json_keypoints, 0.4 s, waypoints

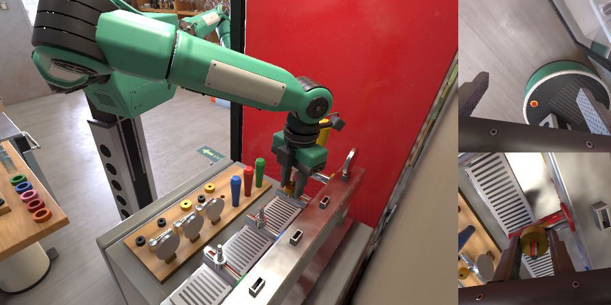R 698 -192 1049, 0 0 -100, 88 -48 0, 32. L 245 482 832, 1 -1 -100, 48 -88 1, 110. Base. Camera 780 -649 1431, -39 74 -55, 88 47 -1
{"right": {"points": [698.4, -191.4, 1169.2, 675.5, -179.0, 1049.2, 721.3, -204.1, 1049.2]}, "left": {"points": [244.5, 482.5, 951.8, 276.6, 424.5, 832.4, 214.1, 538.5, 831.1]}, "base": [0.0, 0.0, 0.000]}

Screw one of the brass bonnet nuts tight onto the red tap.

{"right": {"points": [698.0, -190.5, 1168.5, 669.8, -175.4, 1048.5, 726.1, -206.2, 1048.5]}, "left": {"points": [244.3, 482.3, 951.8, 276.4, 424.4, 832.5, 213.9, 538.4, 831.2]}, "base": [-0.2, 0.2, 0.000]}
